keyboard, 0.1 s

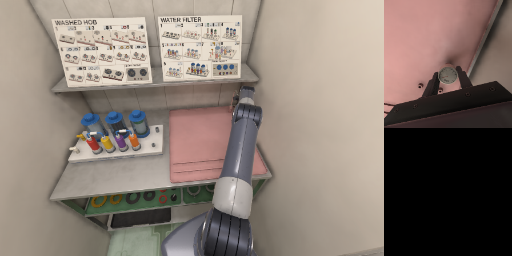R 297 676 733, 0 100 0, 78 0 62, 42. Base. Camera 738, 0 70 71, 100 0 0

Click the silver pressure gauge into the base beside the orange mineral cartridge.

> a10 r2 s5 x10
